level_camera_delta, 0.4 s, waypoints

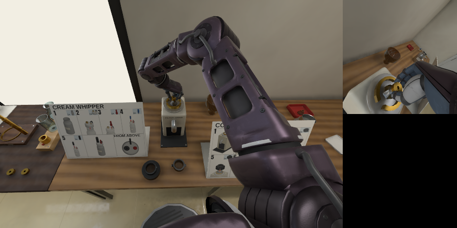R 11 467 474, 0 100 1, 97 0 22, 15, tips 12 25 104, 19 52 106, 5 52 105, -9 36 47, -18 35 42. Base. Head -22 51. Camera 728, 0 78 63, 100 0 0

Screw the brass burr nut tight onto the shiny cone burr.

R500501500500480500504t500498500i500503500m500503500r500500500l501499501 B500500500 E502500
